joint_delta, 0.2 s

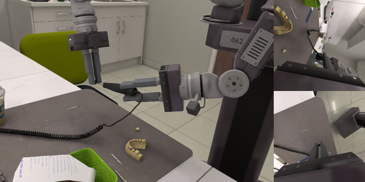R joints 50 62 70 19 57 57, 398 -486 107, 12 27 -95, -88 48 2, 11. L joints -39 83 67 132 54 -66, 458 -342 129, 21 -95 -24, 9 -23 97, 26. Torso joints 700. Camera 966 -87 393, -83 -37 -42, -44 90 7

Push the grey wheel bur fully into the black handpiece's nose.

R498496507502497501489 L500500501501502499474
